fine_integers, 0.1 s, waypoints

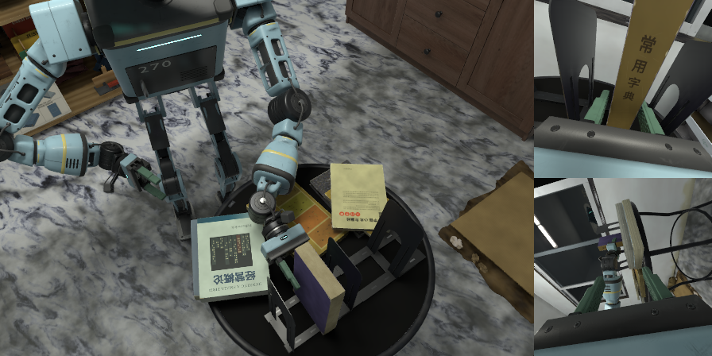R 363 -146 64, 84 54 -1, 0 -1 -100, 66. L 792 131 111, 96 18 -20, 18 -98 1, 48. Base. Camera 1188 -82 1100, -57 19 -80, 35 94 -3
36288,-14559,6448,-14350,7781,-7864,6595,79168,13103,11121,-23448,-2252,-19060,4782,0,0,0

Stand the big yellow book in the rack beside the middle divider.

36331,-14522,6489,-14357,7705,-7795,6595,73153,12259,11503,-23441,-2248,-19057,4782,-24,-48,-3
